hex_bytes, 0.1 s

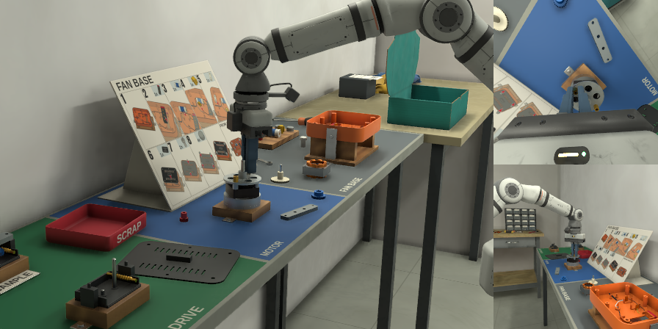R 14 407 1488, 0 100 0, 40 0 -92, 9. Camera 498, 1 26 97, 100 -2 0

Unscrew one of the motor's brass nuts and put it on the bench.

7FD8047F27FF7FF551FEC
